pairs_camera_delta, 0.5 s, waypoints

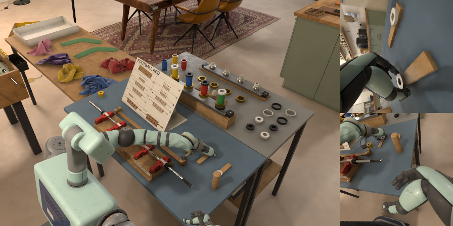R 74 395 1056, -72 12 68, 68 -5 73, 39, tips 13 13 104, 20 65 105, 6 65 105. L 205 209 1451, 22 23 95, -93 -23 28, 22, tips 13 -14 104, 13 -62 105, 5 -36 63. Base. Camera 1089, 0 -77 -64

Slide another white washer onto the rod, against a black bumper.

R: position x=+0 y=+0 z=+0 rotation rx=+0.0 ry=+0.0 rz=-0.1 thumb thumb_x=+0 thumb_y=+0 thumb_z=+0 index index_x=+0 index_y=+1 index_z=+0 middle middle_x=+0 middle_y=+0 middle_z=+0 | L: position x=+0 y=+0 z=+0 grip=-7 thumb thumb_x=-1 thumb_y=-3 thumb_z=+0 index index_x=+0 index_y=+5 index_z=+0 middle middle_x=+0 middle_y=+0 middle_z=+0 | base forward=+0 left=+0 turn_left=+0.0
